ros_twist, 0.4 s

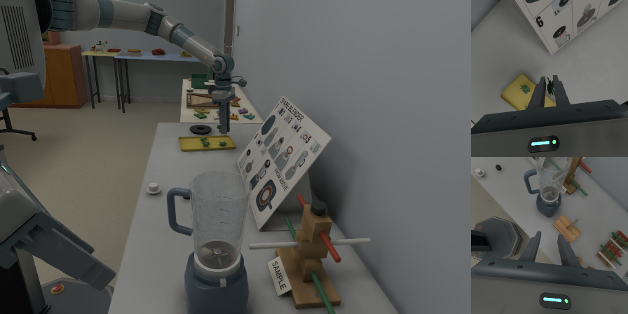R 512 -346 273, 28 41 -87, 83 -56 0, 44. L 510 575 126, 9 -1 -100, -21 -98 0, 20. Base. Camera 709 -596 550, -12 90 -42, 99 15 6

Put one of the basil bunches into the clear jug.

right_twist: {linear: {x: 0.000, y: -0.001, z: 0.000}, angular: {x: 0.00, y: 0.00, z: 0.00}}
right_gripper: {position: 0.044}
left_twist: {linear: {x: 0.071, y: -0.238, z: 0.111}, angular: {x: 0.01, y: 0.03, z: 0.00}}
left_gripper: {position: 0.018}
cmd_vel: {linear: {x: 0.000, y: 0.000}, angular: {z: 0.000}}
